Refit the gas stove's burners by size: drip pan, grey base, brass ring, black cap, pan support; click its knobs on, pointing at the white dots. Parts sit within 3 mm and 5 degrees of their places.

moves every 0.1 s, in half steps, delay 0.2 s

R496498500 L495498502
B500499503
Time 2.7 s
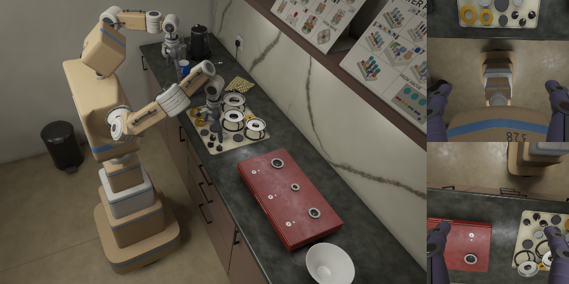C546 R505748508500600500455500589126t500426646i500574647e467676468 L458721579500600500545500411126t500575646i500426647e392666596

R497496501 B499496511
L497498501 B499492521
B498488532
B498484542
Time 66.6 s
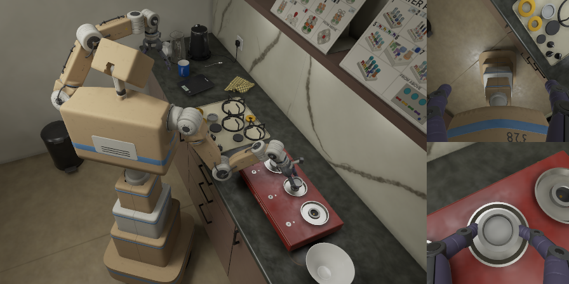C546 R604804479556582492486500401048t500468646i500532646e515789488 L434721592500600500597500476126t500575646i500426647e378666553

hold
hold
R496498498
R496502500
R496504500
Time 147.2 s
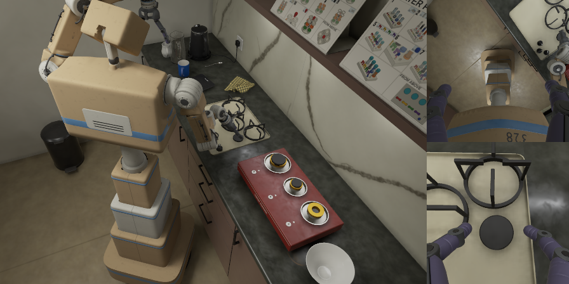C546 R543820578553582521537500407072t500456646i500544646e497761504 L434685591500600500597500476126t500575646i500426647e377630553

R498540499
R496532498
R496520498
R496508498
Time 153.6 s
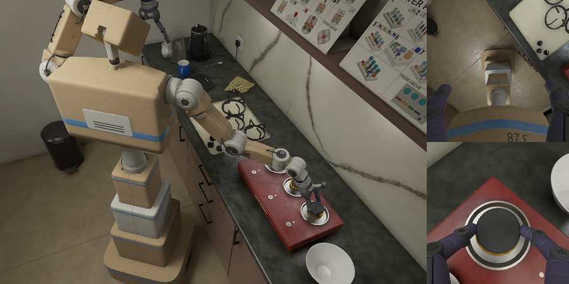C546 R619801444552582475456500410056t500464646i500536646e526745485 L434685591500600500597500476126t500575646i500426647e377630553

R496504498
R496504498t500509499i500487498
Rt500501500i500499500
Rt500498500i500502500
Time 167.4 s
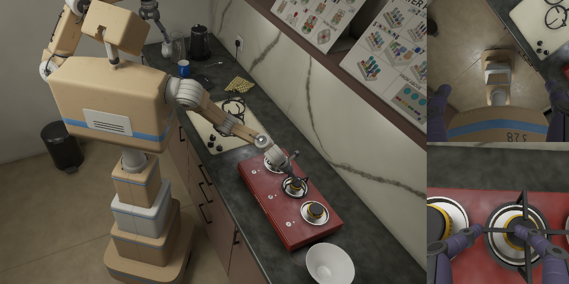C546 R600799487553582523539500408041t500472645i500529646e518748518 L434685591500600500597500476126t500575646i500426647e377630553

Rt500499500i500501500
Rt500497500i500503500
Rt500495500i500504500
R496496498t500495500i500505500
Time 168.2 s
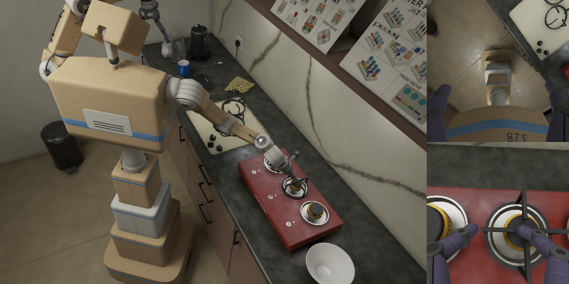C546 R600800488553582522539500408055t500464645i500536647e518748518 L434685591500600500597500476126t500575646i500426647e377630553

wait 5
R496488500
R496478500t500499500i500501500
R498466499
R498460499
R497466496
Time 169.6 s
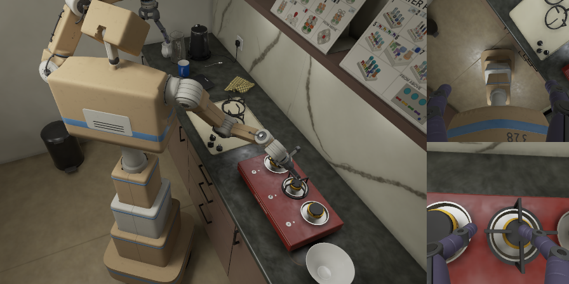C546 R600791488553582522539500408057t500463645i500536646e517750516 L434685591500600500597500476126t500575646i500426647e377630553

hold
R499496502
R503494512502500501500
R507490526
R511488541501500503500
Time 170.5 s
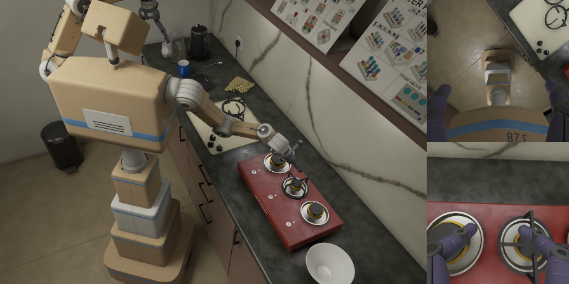C546 R604790499551583523539501408057t500463645i500536646e516750518 L434685591500600500597500476126t500575646i500426647e377630553

R500490615501498503500e488502516
R489494628500498504500e486500520
R475500634500500504500e484500519
R460504638500500504500e479502521
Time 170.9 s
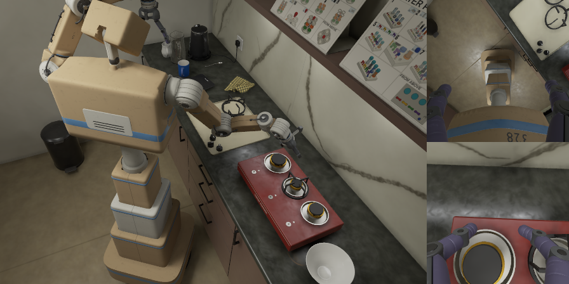C546 R605788523548585523540502409057t500463645i500536646e513751520 L434685591500600500597500476126t500575646i500426647e377630553

R446508638499500502500e479504521
R433512639499498502500e474504521
R420516628500498500500e473504520
R408520620498500499500e470504521
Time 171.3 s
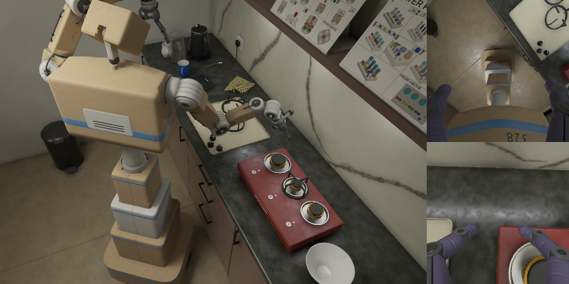C546 R596791554545587521540501408057t500463645i500536646e508752523 L434685592500600500597500476126t500575646i500426647e377630553

R401524608499500497500e469504518
R397522597500498496500e469504514
R397522583502498496500e470504512
R400522569503498495500e471504510
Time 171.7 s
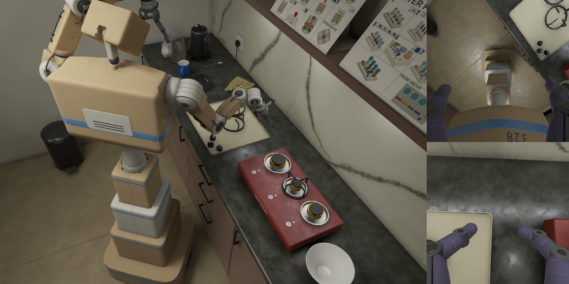C546 R576796579546587519539499408057t500463645i500536646e502753526 L434685592500600500597500476126t500575646i500426647e377630553

R407518555503498495500e474504507
R412516544504498495500e475504506
R425512535504498495500e479504506
R439510524504498495500e482502505
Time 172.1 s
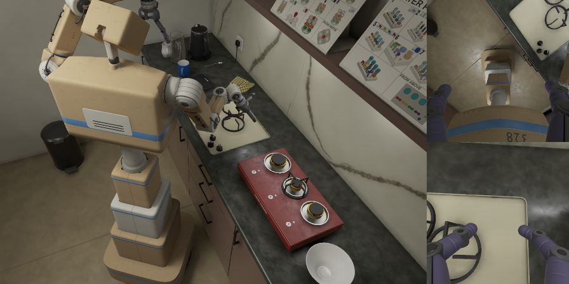C546 R556801594550584520540499408057t500463645i500536646e496754527 L434685591500600500597500476126t500575646i500426647e377630553

R452506517e487502505
R466502510e491500505
R480500504501500498500e495500502
R491498500
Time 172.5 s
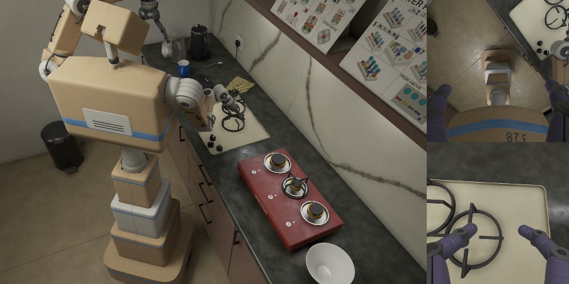C546 R544804599552582523541500409057t500463645i500536646e493755527 L434685591500600500597500476126t500575646i500426647e377630553

hold
hold
hold
R498504499
R498514499502500501500
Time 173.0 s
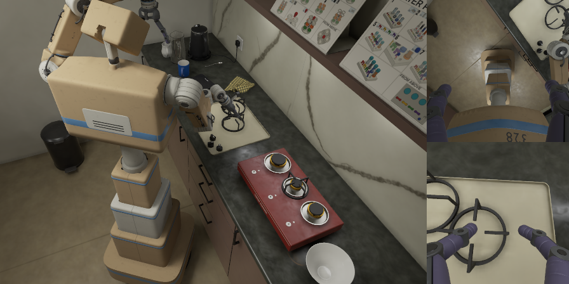C546 R542805600553582523541500409057t500463645i500536646e493755527 L434685591500600500597500476126t500575646i500426647e377630553

R497528496
R497540496
R496540498
R496538498
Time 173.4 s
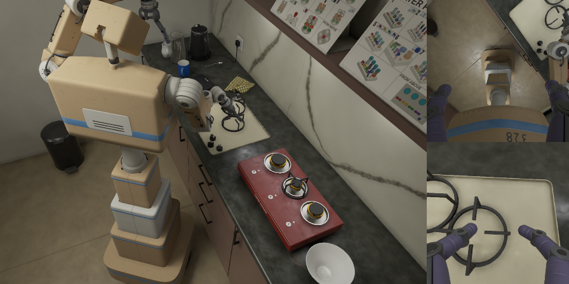C546 R543810600552582523541500409057t500463645i500536646e490756527 L434685591500600500597500476126t500575646i500426647e377630553

R496526498
R496514498
hold
R496498498
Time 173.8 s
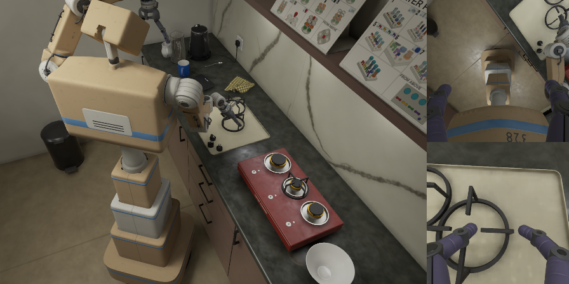C546 R542818600552582523541500409057t500463645i500536646e488756528 L434685591500600500597500476126t500575646i500426647e377630553

hold
Rt500505500i500495500
hold
Ri500495500
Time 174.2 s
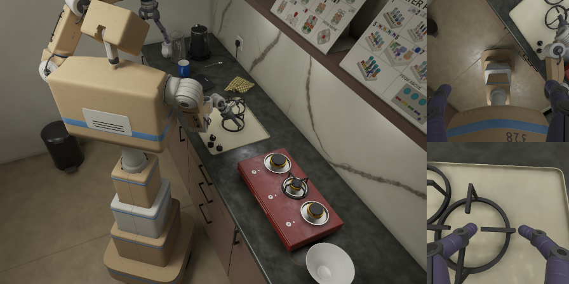C546 R542818600552582524541500409056t500464646i500536647e488756528 L434685591500600500597500476126t500575646i500426647e377630553

Rt500504500i500495500
Rt500504500i500495500
Rt500504500i500499500
Rt500506499i500490498
Rt500519495i500470490
Rt500531488i500454478
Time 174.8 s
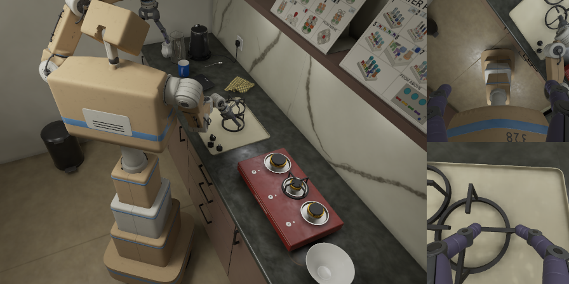C546 R542818600552582524541500409042t500471646i500529646e488756527 L434685591500600500597500476126t500575646i500426647e377630553

Rt500534485i500451474
Rt500536484i500451473
Ri500451473
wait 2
R499492497
R499486497
R496472498
R496458498500502500500
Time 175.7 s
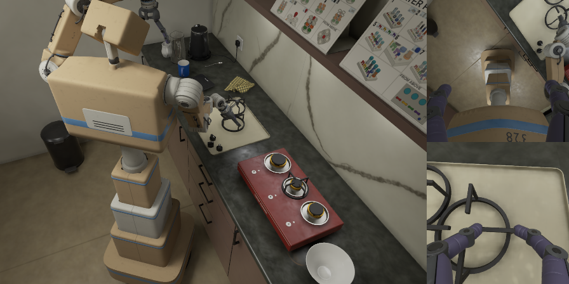C546 R543818600552582523541500409041t500471645i500529646e488756527 L434685591500600500597500476126t500575646i500426647e377630553

R502442492
R509428486500504500500e531496500
R516420477500508500500e547490500
R523418467500512500500e561482503
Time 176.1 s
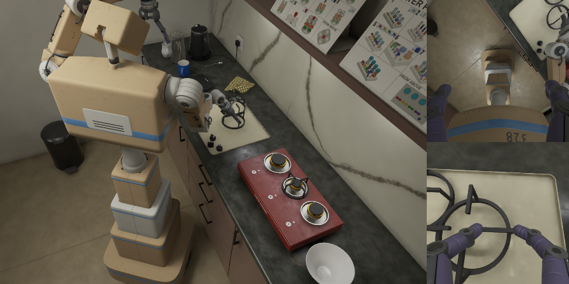C546 R543809599552582523540500408041t500471645i500529646e492756527 L434685592500600500597500476126t500575646i500426647e377630553

R528430456500514500500e583472498
R532440453502516501500e623458480
R540452440500520500500e636444464
R552460416497526501500e617444448
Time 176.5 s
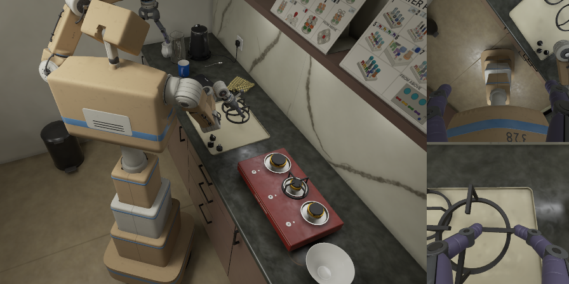C546 R548794591554582519532501405041t500471645i500529646e511750524 L434685591500600500597500476126t500575646i500426647e377630553

R555468409499528502500e579460438
R556474407500530500500e551476436
R555478409500532500500e533486436
R554478406500532500500e520492436
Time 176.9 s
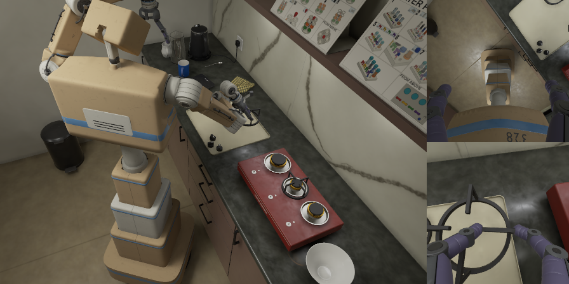C546 R560787574556582509514501401041t500471645i500529646e531740511 L434685591500600500597500476126t500575646i500426647e377630553

R554480406500532500500e513494437
R552484407500530500500e506498443
R550484406498530499500e502500445
R549482404499532497500e502494450
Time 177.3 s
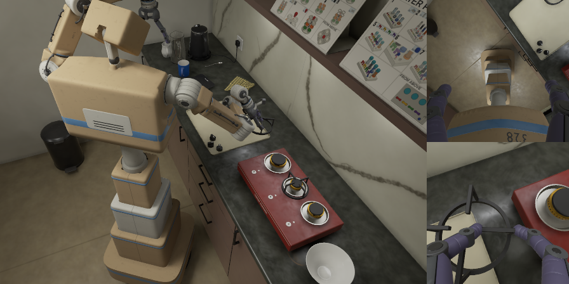C546 R572784554556583495491501400041t500471645i500529646e535738496 L434685591500600500597500476126t500575646i500426647e377630553

R545484402499532497500e499494455
R544484401498532499500e498496459
R542484400500530500500e492500461
R539484401501530498500e492498465
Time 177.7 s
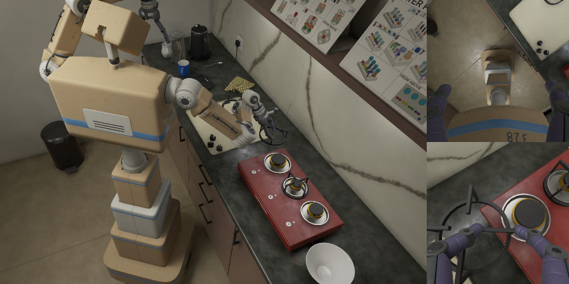C546 R584781533554582482468500405041t500471645i500529646e535737485 L434685591500600500597500476126t500575646i500426647e377630553

R537484400499530497500e491500469
R534484399498530499500e487504472
R531484395498530499500
R530484397499530497500
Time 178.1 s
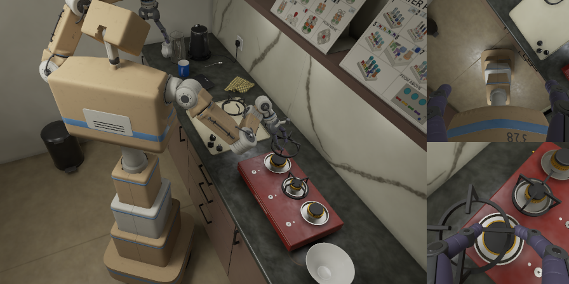C546 R593778511548582471448500415041t500471645i500529646e532736476 L434685591500600500597500476126t500575646i500426647e377630553

R529486394499528497500
R525486394498526499500
R523486393498528499500
R522486395498528499500
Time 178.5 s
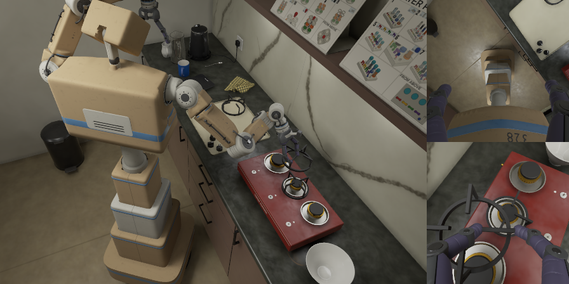C546 R600776488541582461431500428041t500471645i500529646e530736472 L434685591500600500597500476126t500575646i500426647e377630553

R521490392498526499500
R518496393498524499500
R517506397498522499500
R514518407498520499500
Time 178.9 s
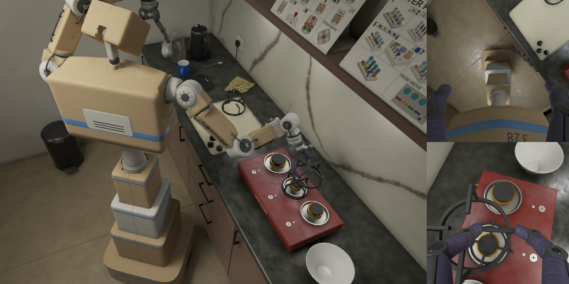C546 R605774465532582453418500443041t500471645i500529646e530737473 L434685591500600500597500476126t500575646i500426647e377630553

R510534420498518499500
R507546435499514497500
R504552455499508497500
R501554471498506499500
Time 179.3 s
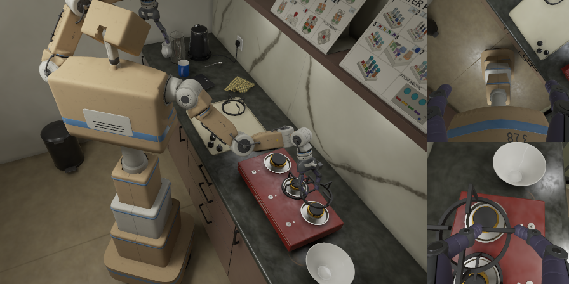C546 R609780445524583449410499456041t500471645i500529646e533737479 L434685591500600500597500476126t500575646i500426647e377630553

R498548486
R497536496
R497524501
R496512503
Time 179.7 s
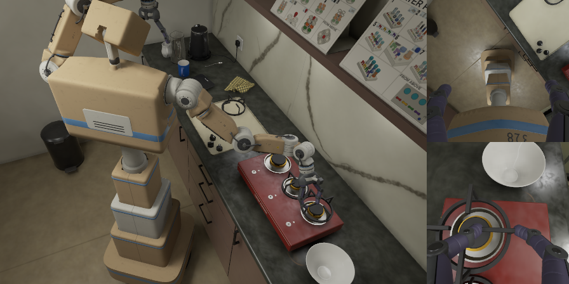C546 R610791439522582448408499460041t500471645i500529646e534737483 L434685591500600500597500476126t500575646i500426647e377630553

R496502500
hold
R496496500501500498500
hold
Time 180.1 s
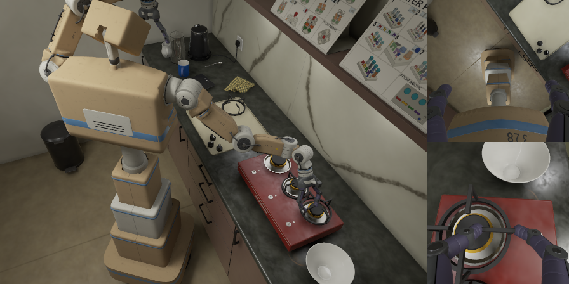C546 R610794439523582447409499459041t500471645i500529646e534737484 L434685591500600500597500476126t500575646i500426647e377630553

hold
R494496499
R493500501501502498500
R493502501
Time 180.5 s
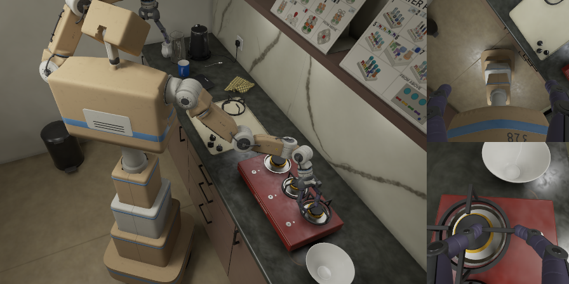C546 R610794440523582448409500459041t500471645i500529646e534737484 L434685591500600500597500476126t500575646i500426647e377630553

R496504500
R496504498
R496504498
R496504500
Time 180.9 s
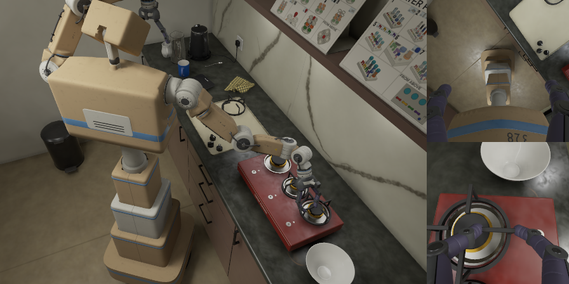C546 R610796440523582447408500460041t500471645i500529646e534737484 L434685591500600500597500476126t500575646i500426647e377630553

R496506500e503498499
R496506500e503498499
R495504497e504496502
R496502498t500519494i500472491e505496503
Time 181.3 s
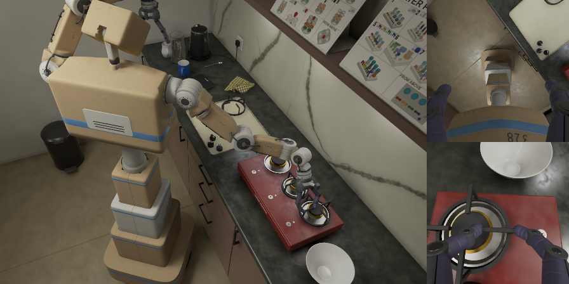C546 R610799440523582447408500460041t500471645i500529646e534738484 L434685591500600500597500476126t500575646i500426647e377630553

R496498500500500500500t500499500i500499500e504496500
R496496500t500498500i500502500e504496500
Rt500496500i500504500e504496502
Rt500495500i500505500
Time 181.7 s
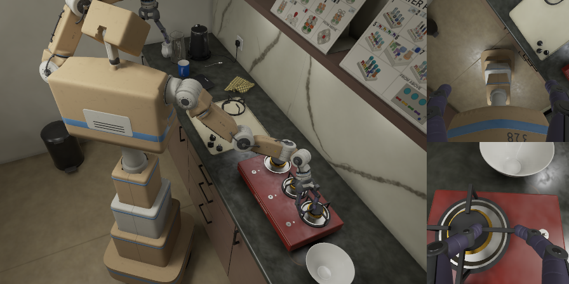C546 R610800440522582447408499460044t500470646i500530647e534738484 L434685591500600500597500476126t500575646i500426647e377630553

Rt500494500i500505500
Rt500497500i500503500
hold
hold
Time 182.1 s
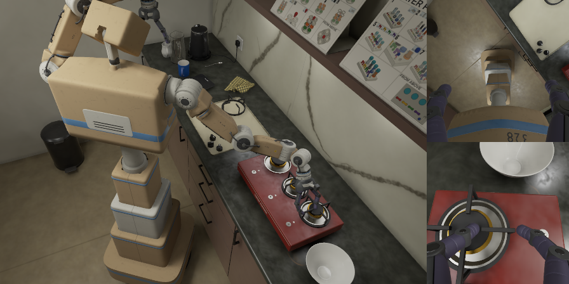C546 R610800440523582447408500460055t500464646i500535647e534738485 L434685591500600500597500476126t500575646i500426647e377630553

hold
hold
hold
R494494499
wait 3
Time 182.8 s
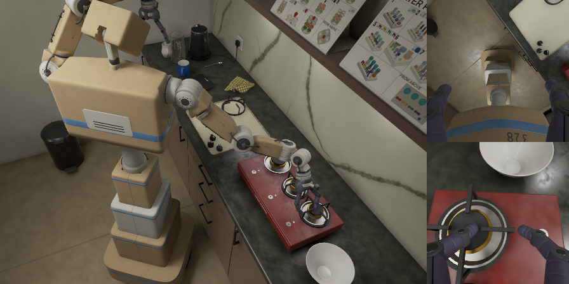C546 R609800440523582447408500460055t500464646i500536647e533738484 L434685591500600500597500476126t500575646i500426647e377630553

R496484500
R497470505500498500500t500499501i500501500
R499458520500492500500
R501454538500484500500t500499500
R506462565500476500500
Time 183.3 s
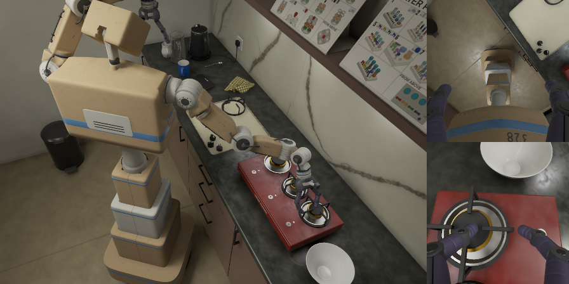C546 R610796441523582448409500459056t500463646i500536647e532739484 L434685591500600500597500476126t500575646i500426647e377630553

R509476587500470500500
R511490596500466500500
R513498597500464500500
R509502587500468500500e486514520
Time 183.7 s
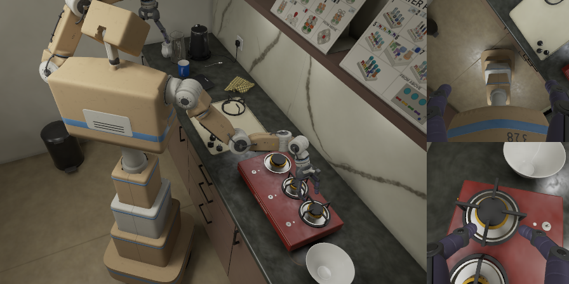C546 R612790457533582453418500442057t500463646i500536647e529744486 L434685591500600500597500476126t500575646i500426647e377630553

R506500565503476499500
R504498542503482499500
R501498525500490500500
R498498513500496500500
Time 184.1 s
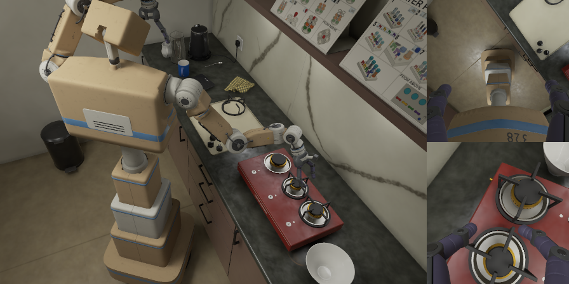C546 R615791475542582461433500426057t500463646i500536647e526746490 L434685591500600500597500476126t500575646i500426647e377630553

hold
hold
hold
hold
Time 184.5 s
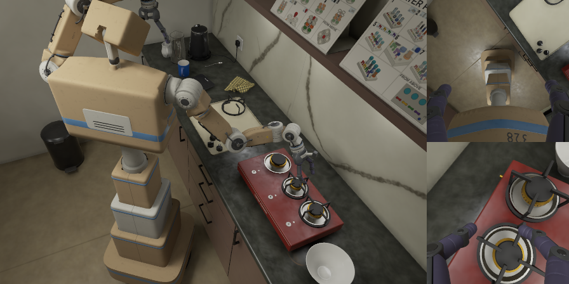C546 R615791477543582462435500424057t500463646i500536647e526746491 L434685591500600500597500476126t500575646i500426647e377630553

hold
R497496496
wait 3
B500501503
B500503512
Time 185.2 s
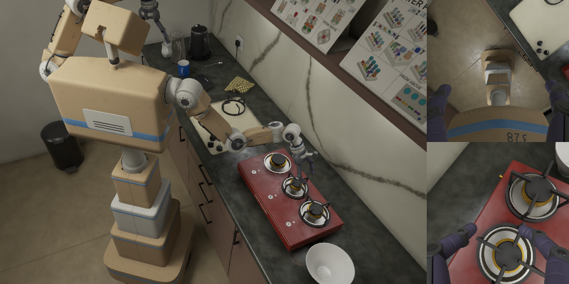C546 R615791477543582462435500424057t500463646i500536647e526746490 L434685591500600500597500476126t500575646i500426647e377630553

B500505524
B501508537
B501510548
B501512557
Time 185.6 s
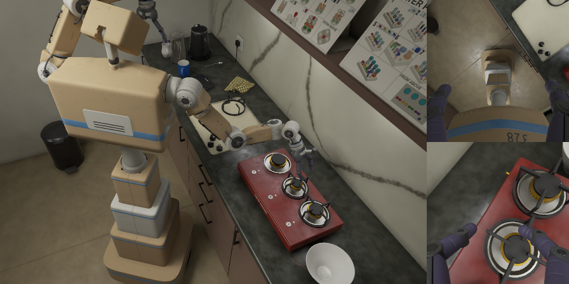C546 R615791488545582465439500421057t500463646i500536647e525746499 L428685593500600500598500481126t500575646i500426647e372630551

B501514565
B500516571
R497496496 B500517574
B501517577
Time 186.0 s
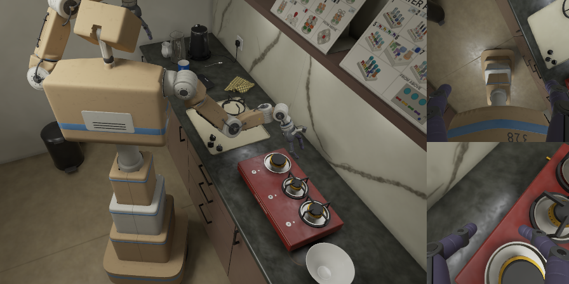C546 R610791527551582473454500411057t500463646i500536647e519746523 L407685597500600500600500499126t500575646i500426647e358630545

B501516575
B500516572
B500515566
B501512557
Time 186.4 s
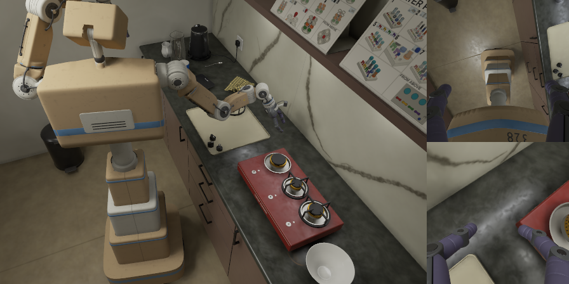C546 R593791574556582486476500403057t500463646i500536647e506746549 L380685595500600500598500522126t500575646i500426647e345630534

B501510549
B500508536
B500506524
B500503511
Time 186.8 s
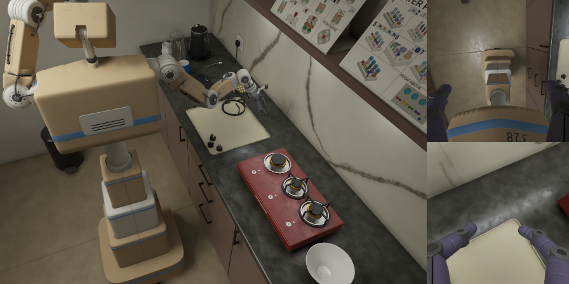C546 R575791604557582495492500400057t500463646i500536647e494746564 L361685590500600500593500537126t500575646i500426647e337630525

hold
hold
hold
hold
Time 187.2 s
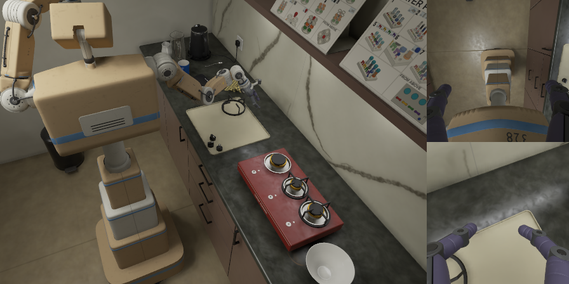C546 R571791609557582497495500400057t500463646i500536647e492746566 L358685589500600500592500540126t500575646i500426647e336630524

hold
hold
hold
hold
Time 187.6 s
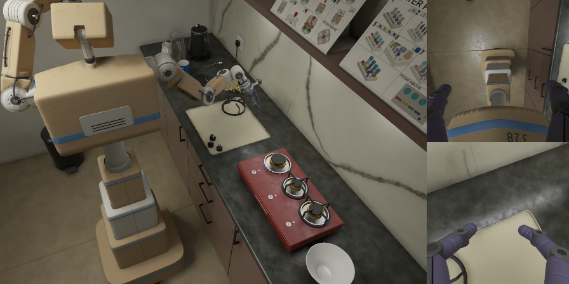C546 R571791609557582497495500400057t500463646i500536647e492746565 L358685589500600500592500540126t500575646i500426647e336630524

R491500505500496500500
R482506514500492500500
R466516528500484500500
R452524543500478500500
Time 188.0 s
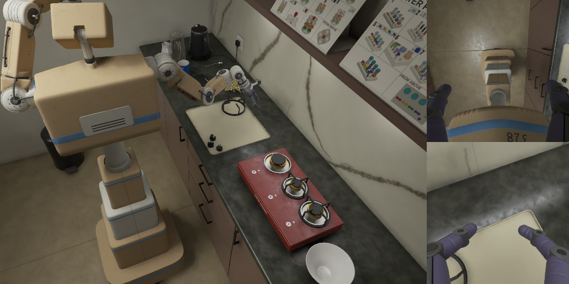C546 R570792611557582498498499400057t500463646i500536647e491747565 L358685589500600500592500540126t500575646i500426647e336630524

R442532554502472501500
R436536562502468501500
R436536562503468499500
R438536559501468498500
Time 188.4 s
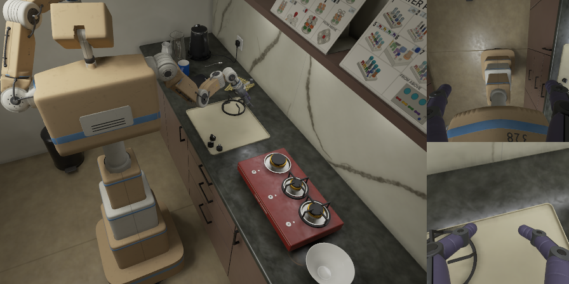C546 R558799623556582510518500402057t500463646i500536647e483751567 L358685589500600500592500540126t500575646i500426647e336630524

R446530552500472500500e476508508
R458522540502478501500
R471514524502486501500
R482506514502490501500
